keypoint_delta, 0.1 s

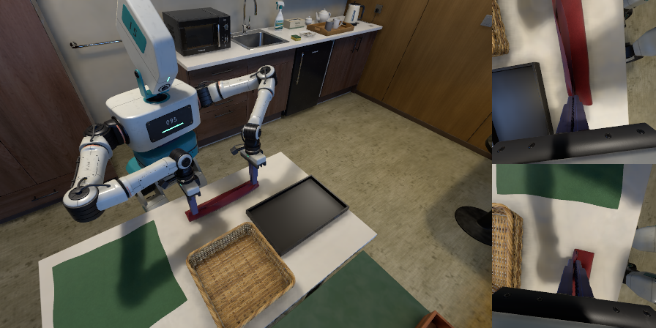R -188 814 577, 8 99 -12, -55 15 82, 6. L 61 815 747, 8 99 -12, -56 14 82, 2. Base. Camera 1651, 2 69 73, 100 -3 0

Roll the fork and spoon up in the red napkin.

R487506519508496490503500497 L484506522509498488504498496 B500500500
